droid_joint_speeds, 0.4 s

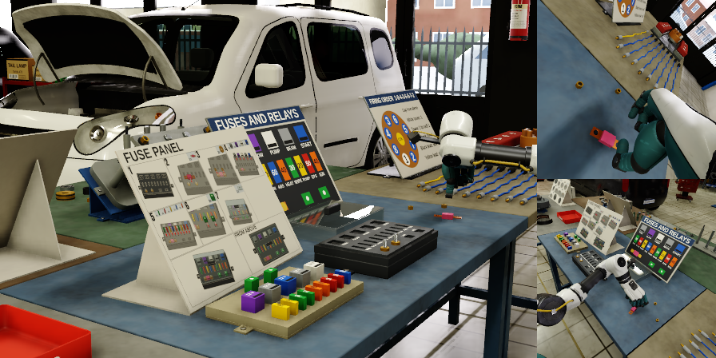R joints 30 35 61 -12 -96 89, 419 -634 58, -3 -7 -100, -33 -94 7, 21, tips 17 22 106, 17 73 107, 6 43 74, -10 40 66, -22 39 59. Torso joints 398. Base. Camera 904 1206 457, -1 -98 -19, -100 1 1

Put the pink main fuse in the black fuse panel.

[0.00, -0.05, -0.17, -0.04, 0.16, 0.06, 0.78, 0.000, 0.000, 0.000, 0.000, 0.000, 0.000, 0.000, 0.000, 0.000, 0.000, 0.000, 0.000, 0.000, 0.000, 0.000, 0.000, 0.000, 0.000, 0.000]
